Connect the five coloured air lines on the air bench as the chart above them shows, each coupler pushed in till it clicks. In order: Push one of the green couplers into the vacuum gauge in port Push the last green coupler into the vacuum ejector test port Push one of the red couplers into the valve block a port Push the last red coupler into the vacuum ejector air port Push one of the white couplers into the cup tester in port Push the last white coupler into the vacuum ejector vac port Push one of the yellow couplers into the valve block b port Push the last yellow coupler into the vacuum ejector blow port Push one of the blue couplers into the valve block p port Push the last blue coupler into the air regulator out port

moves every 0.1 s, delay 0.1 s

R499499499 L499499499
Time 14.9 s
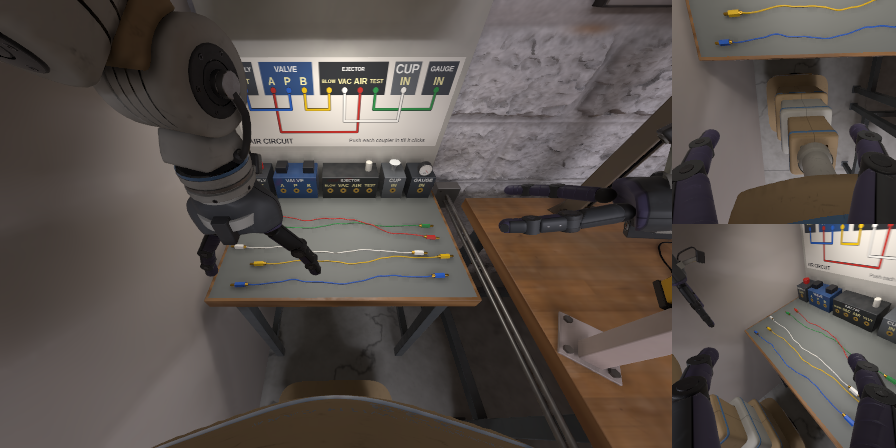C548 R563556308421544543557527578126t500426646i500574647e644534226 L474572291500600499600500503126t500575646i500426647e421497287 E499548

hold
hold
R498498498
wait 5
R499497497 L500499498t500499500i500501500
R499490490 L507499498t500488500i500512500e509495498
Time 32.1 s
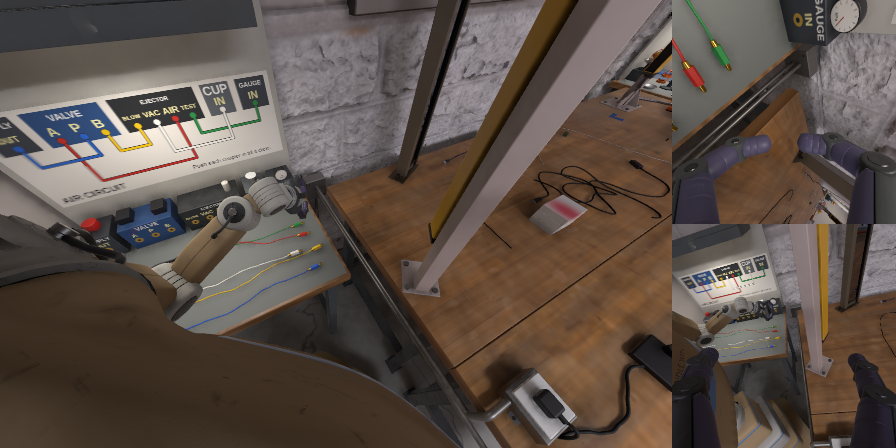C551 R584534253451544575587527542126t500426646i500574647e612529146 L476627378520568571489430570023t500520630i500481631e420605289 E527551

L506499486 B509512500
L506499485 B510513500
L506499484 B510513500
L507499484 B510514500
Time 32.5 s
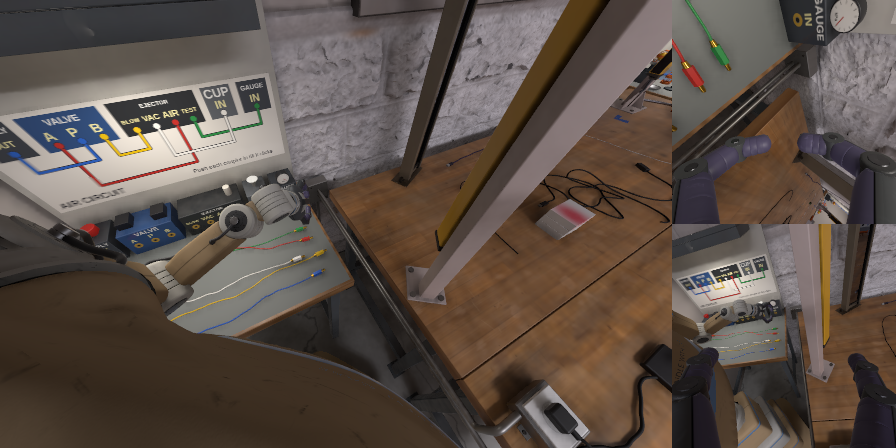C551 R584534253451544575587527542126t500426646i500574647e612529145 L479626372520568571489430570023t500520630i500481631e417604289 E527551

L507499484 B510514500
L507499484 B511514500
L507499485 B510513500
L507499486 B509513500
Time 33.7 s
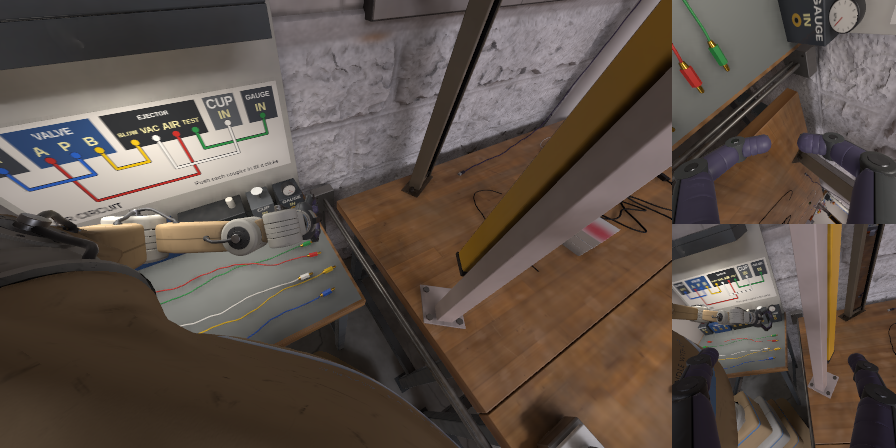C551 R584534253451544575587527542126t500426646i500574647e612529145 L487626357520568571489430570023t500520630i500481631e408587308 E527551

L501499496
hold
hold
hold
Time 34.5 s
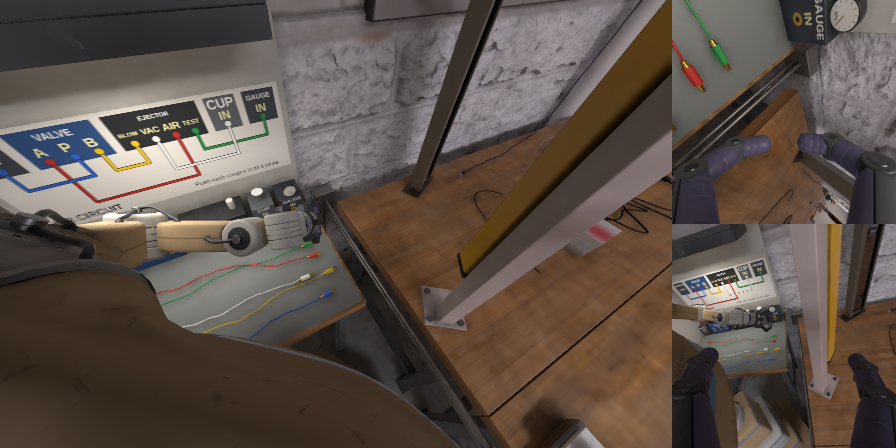C551 R584534253451544575587527542126t500426646i500574647e612529146 L488626356520568570489430571023t500520630i500481631e408586310 E527551

L489517502488493499500
L487519504487491498500
L485522505486490498500
L486521506486490499500
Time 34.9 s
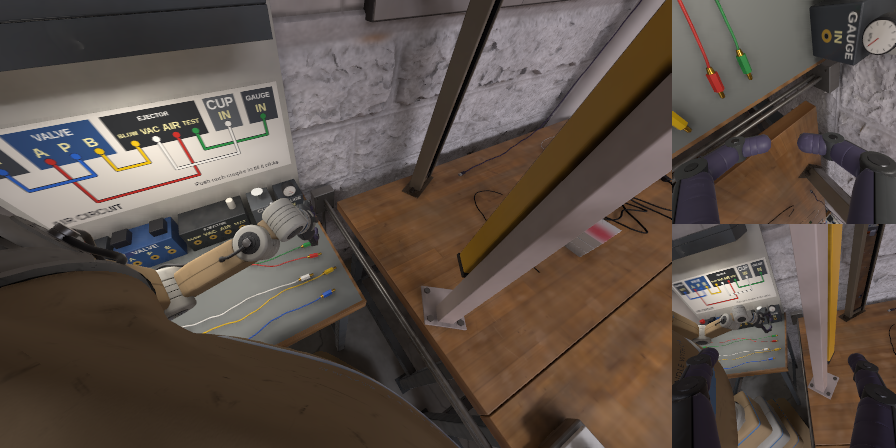C551 R584534253451544575587527542126t500426646i500574647e612529146 L484634357515580559480444581023t500520630i500481631e419605288 E527551

L486521505486491499500
L487521505486491499500
L487521504486491499500
L487520504486491499500
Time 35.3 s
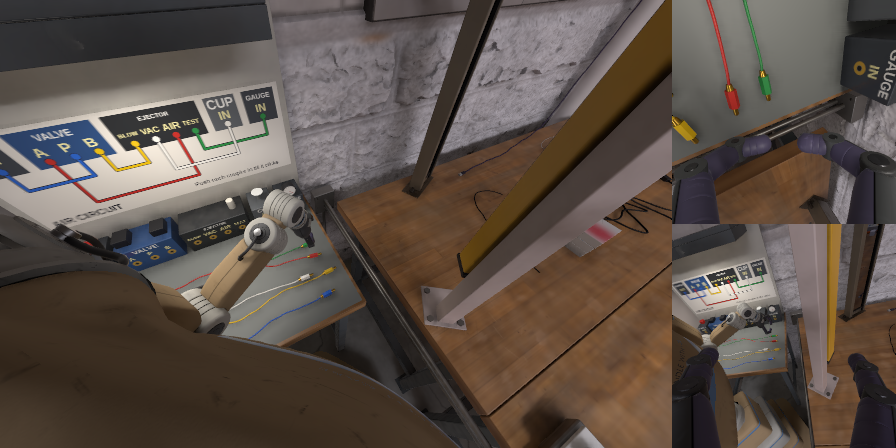C551 R584534253451544575587527542126t500426646i500574647e612529146 L478644359511590542468463587023t500520630i500481631e435611279 E527551

L489518503488492499500
L490517503489492499500
L491513502491494499500
L493509502493496499500
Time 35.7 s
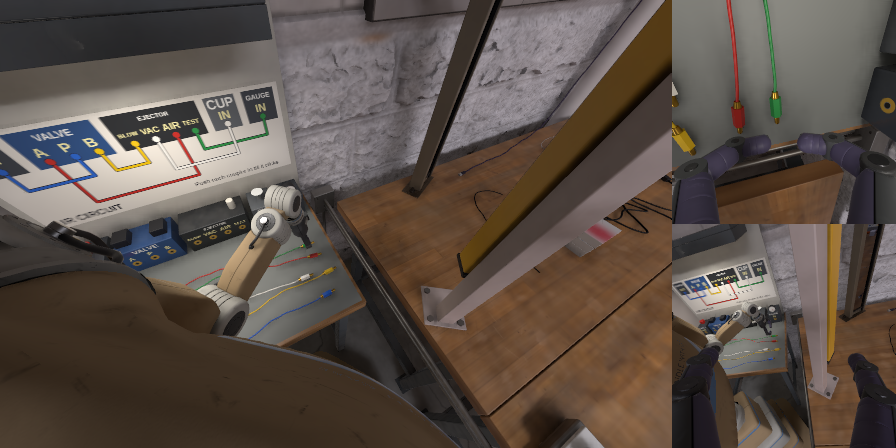C551 R584534253451544575587527542126t500426646i500574647e612529146 L474652360509596527457479588023t500520630i500481631e444610281 E527551

hold
hold
hold
hold
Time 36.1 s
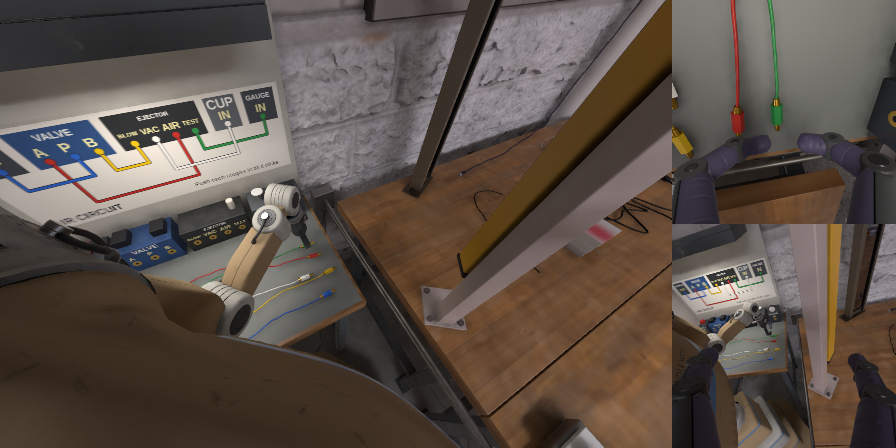C551 R584534253451544575587527542126t500426646i500574647e612529146 L473654360509597523455483588023t500520630i500481631e447609283 E527551

hold
L497500500
hold
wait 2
L500506499495500502500
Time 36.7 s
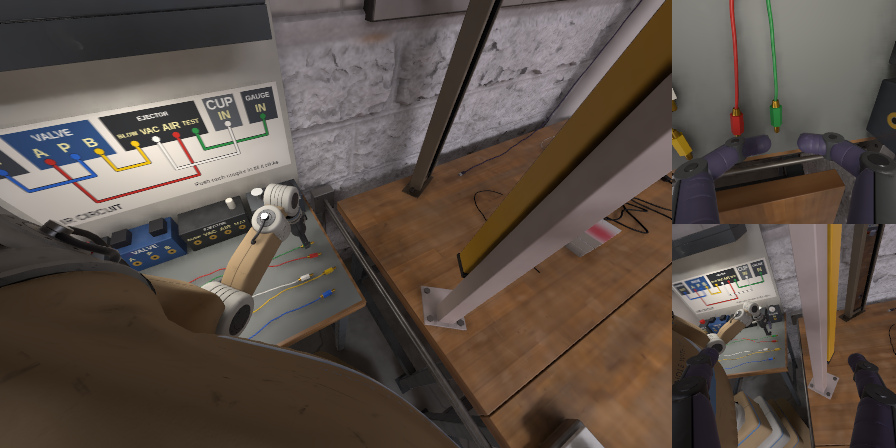C551 R584534253451544575587527542126t500426646i500574647e612529146 L473654360509597523455483588023t500520630i500481631e446609283 E527551

L500514500490500504500
L501520501488500505500
L501521501487501505500
L500519500489501504500
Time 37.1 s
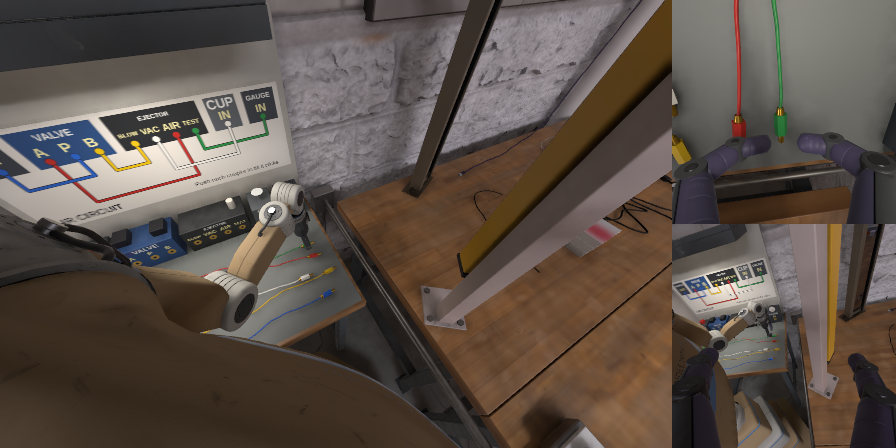C551 R584534253451544575587527542126t500426646i500574647e612529146 L473660360504599512456491589023t500520630i500481631e448607289 E527551

L499516500493500503500
L498513500497500501500
L498510500499500500500
L499506499
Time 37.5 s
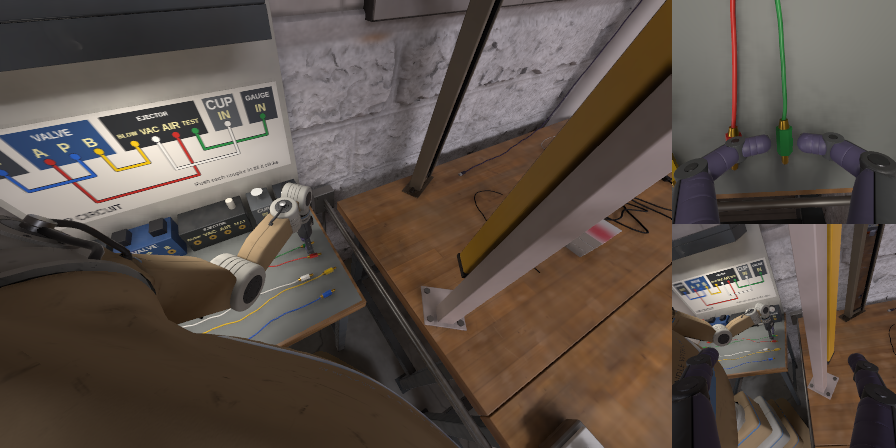C551 R584534253451544575587527542126t500426646i500574647e611529146 L473668360499600500457500590023t500520630i500481631e451604296 E527551

hold
hold
hold
L499497500
hold
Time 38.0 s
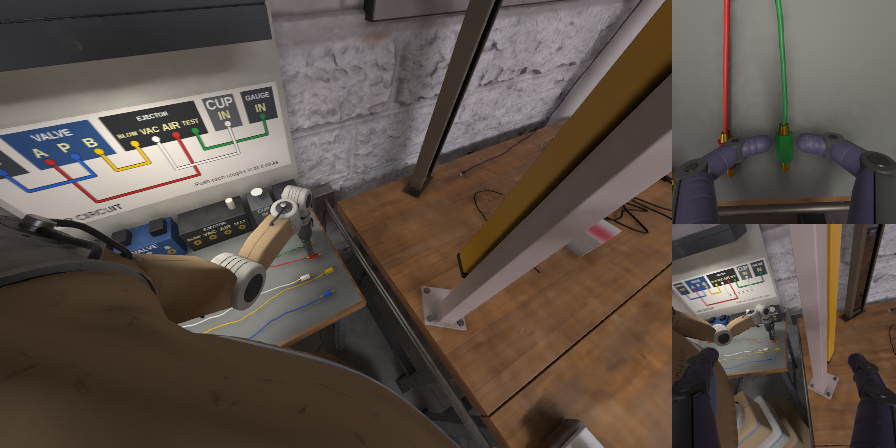C551 R584534253451544575587527542126t500426646i500574647e611529146 L473669360500600500457500590023t500520630i500481631e451604296 E527551

L499497500
hold
hold
hold
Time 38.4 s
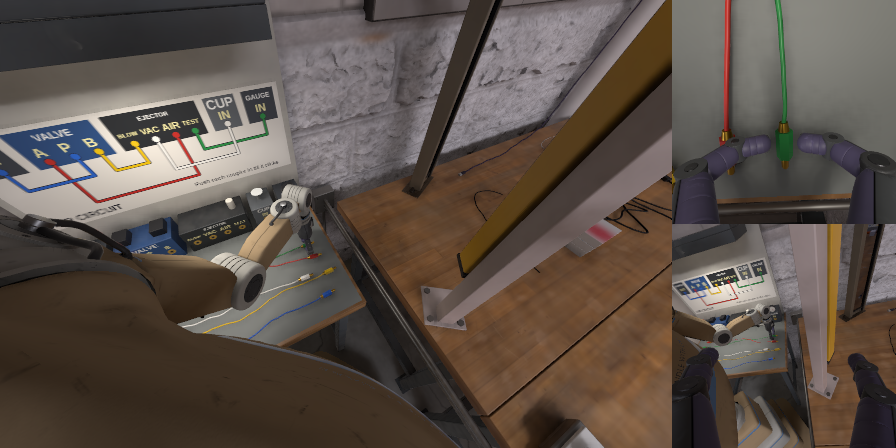C551 R584534253451544575587527542126t500426646i500574647e612529146 L473669360500600500457500590023t500520630i500481631e451604296 E527551

Lt500494500i500505500
hold
Li500505500
Lt500497500i500505500
Li500505500
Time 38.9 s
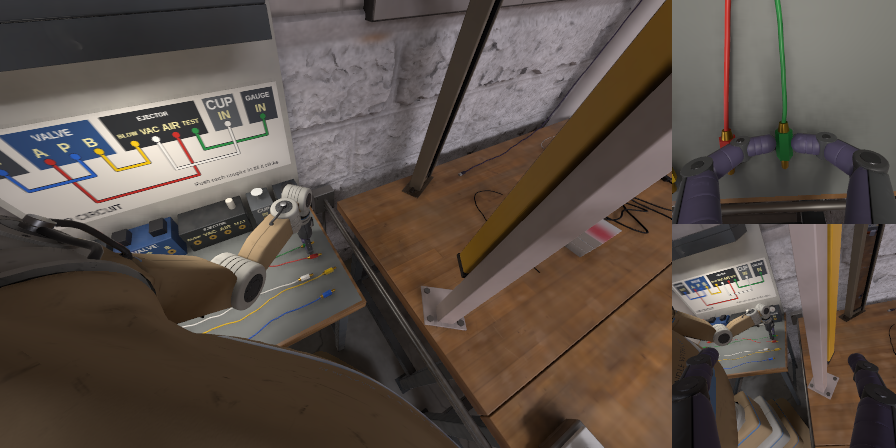C551 R584534253451544575587527542126t500426646i500574647e612529146 L473669360500600500457500590012t500514630i500486631e451604296 E527551

Lt500497500i500505500
Lt500499498i500505497
hold
L498496499t500496497i500507496
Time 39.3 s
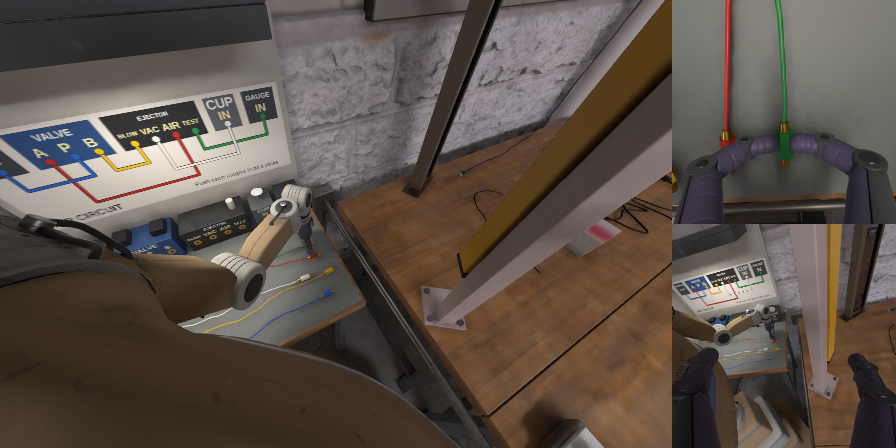C551 R584534253451544575587527542126t500426646i500574647e612529146 L473669360500600500457500590009t500514630i500488631e451604296 E527551

L498490500t500495498i500507497
L498487500501498499500t500494498
L498488500502494497500t500494497i500509496
L498490500503490495500t500494497i500510495
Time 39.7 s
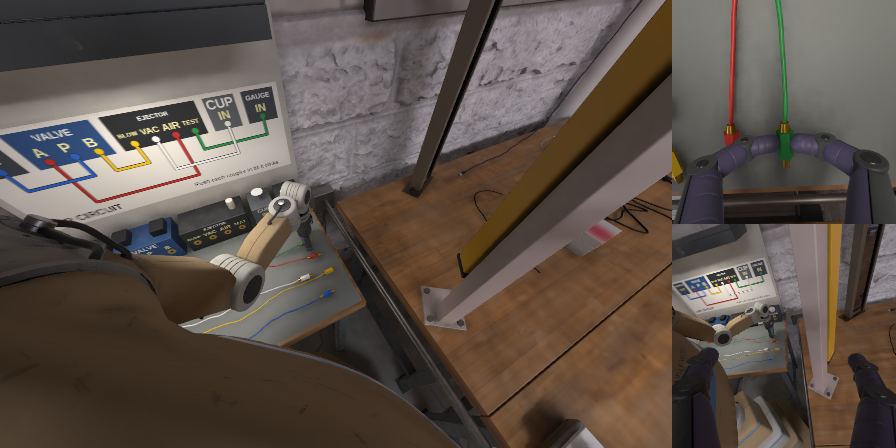C551 R584534253451544575587527542126t500426646i500574647e612529146 L473665360501600501455500589008t500514630i500488631e451604295 E527551

L498490501504486493500t500493496i500511494
L498489501505483492500
L497489502505482492500t500492495i500512493
L498490503503482493500
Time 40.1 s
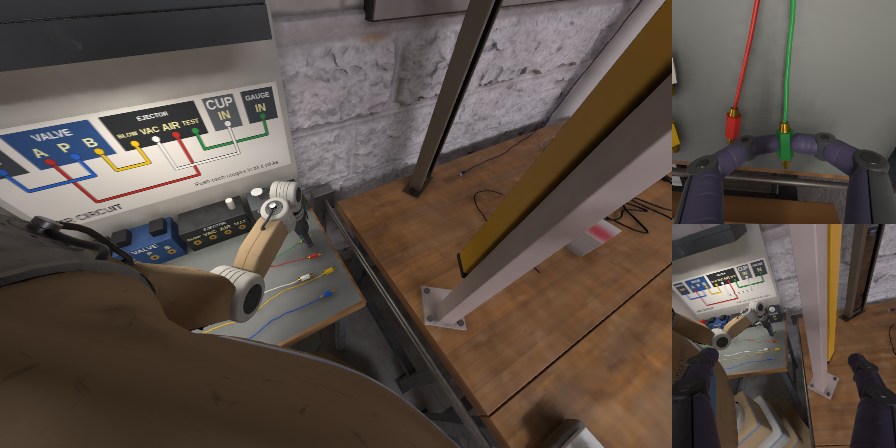C551 R584534253451544575587527542126t500426646i500574647e612529146 L473661361510599508437500578008t500514630i500489631e451606291 E527551

L497490504502482494500t500491495i500514492
L497490505501481494500
L497490506501481495500t500490494i500515491
L497491508500481495500
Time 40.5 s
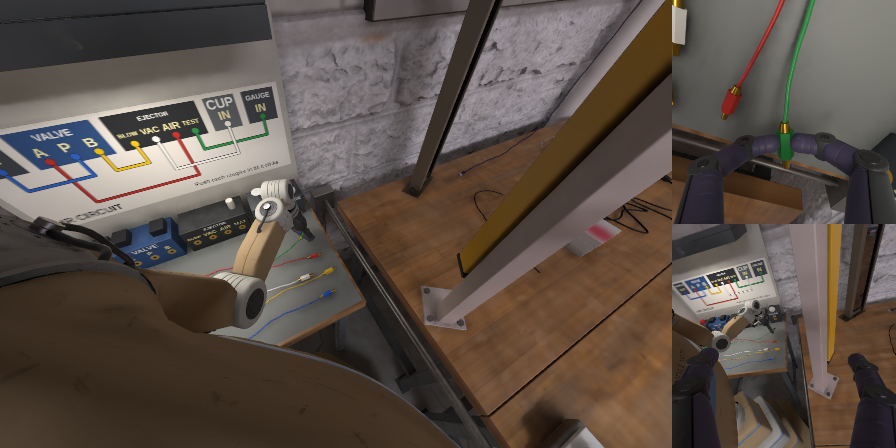C551 R584534253451544575587527542126t500426646i500574647e612529146 L472657363516598514419505558008t500513630i500489631e453607288 E527551

L496493509499481496500t500489493i500516490
L496495510498481496500i500517489
L496497510497481496500
L497499510497481496500t500488492i500518488
